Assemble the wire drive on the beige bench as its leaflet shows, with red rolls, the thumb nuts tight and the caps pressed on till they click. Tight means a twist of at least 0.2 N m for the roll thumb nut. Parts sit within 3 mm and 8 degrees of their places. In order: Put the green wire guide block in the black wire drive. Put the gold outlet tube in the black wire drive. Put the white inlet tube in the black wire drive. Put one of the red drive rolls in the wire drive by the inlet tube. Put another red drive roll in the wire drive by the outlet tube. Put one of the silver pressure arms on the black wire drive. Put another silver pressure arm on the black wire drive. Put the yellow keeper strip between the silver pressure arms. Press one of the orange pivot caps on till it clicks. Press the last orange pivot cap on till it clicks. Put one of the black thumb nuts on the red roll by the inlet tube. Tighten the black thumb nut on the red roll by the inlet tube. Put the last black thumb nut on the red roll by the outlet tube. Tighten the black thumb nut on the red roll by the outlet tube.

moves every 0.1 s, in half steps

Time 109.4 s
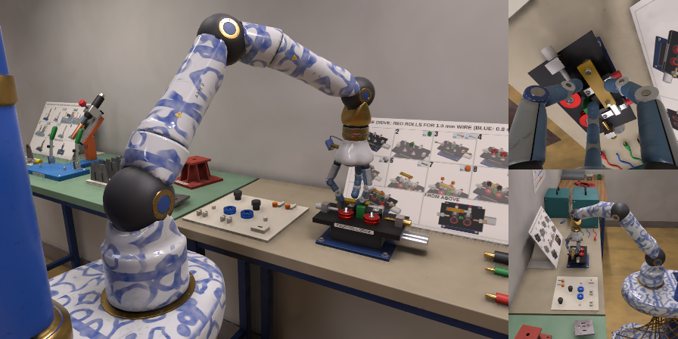C515 R559574455503600505600498496034t500475646i522513646m478513646e484484430

R499482501
R491468505502500496500t500501500i499499500m501499500
R466466528511502485500t500502500i496498499m504498499
R439472555520504474500t500501500i499499500m501499500
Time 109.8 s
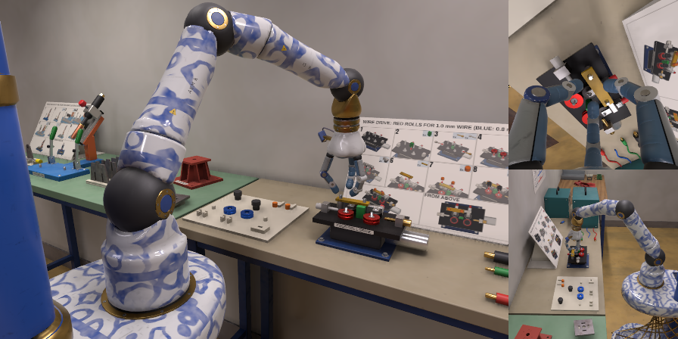C515 R555568460510599511599490494031t500476646i520512646m480512646e479479427

R418482571527504470500t500502499i497498499m503498499
R408494580531504472500t500500501i501500501m499501501
R408504583526504484500m499501501
R411510586517504498500t500499501
